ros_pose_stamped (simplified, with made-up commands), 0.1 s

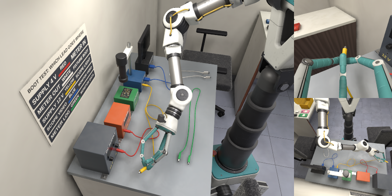R 558 212 884, 57 67 -47, 40 -73 -56, 11, tips 0 -7 198, 5 6 195, 18 -10 179. Base. Camera 624 592 1635, -12 -69 -71, -99 16 0
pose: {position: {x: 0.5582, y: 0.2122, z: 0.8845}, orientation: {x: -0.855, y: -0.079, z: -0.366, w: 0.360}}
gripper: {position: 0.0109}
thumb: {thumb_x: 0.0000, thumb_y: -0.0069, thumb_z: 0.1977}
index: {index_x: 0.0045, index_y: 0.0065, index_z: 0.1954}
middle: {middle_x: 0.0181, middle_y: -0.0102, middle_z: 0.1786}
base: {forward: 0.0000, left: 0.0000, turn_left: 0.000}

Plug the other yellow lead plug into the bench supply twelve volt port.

pose: {position: {x: 0.5732, y: 0.2056, z: 0.8914}, orientation: {x: -0.845, y: 0.027, z: -0.389, w: 0.365}}
gripper: {position: 0.0000}
thumb: {thumb_x: 0.0000, thumb_y: 0.0008, thumb_z: 0.1949}
index: {index_x: -0.0055, index_y: -0.0040, index_z: 0.1898}
middle: {middle_x: 0.0183, middle_y: -0.0103, middle_z: 0.1784}
base: {forward: 0.0000, left: -0.0002, turn_left: -0.001}
